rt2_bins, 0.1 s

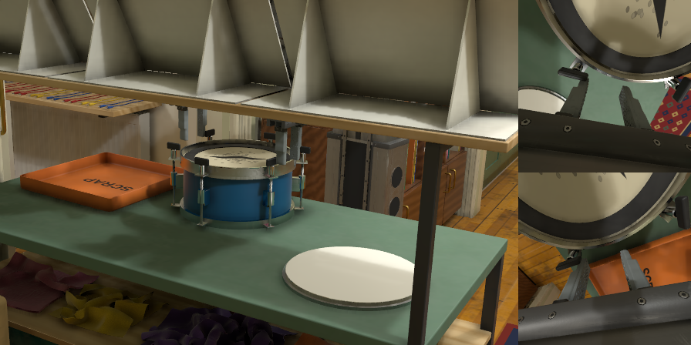R 466 -140 979, 0 0 -100, 100 -4 0, 46. L 479 161 979, 1 0 -100, -99 -11 -1, 46. Base. Camera 1731 1103 1386, -75 -61 -27, -64 77 3

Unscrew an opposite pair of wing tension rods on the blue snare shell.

0 127 135 128 129 126 129 149 130 120 128 128 129 124 149 128 128 128
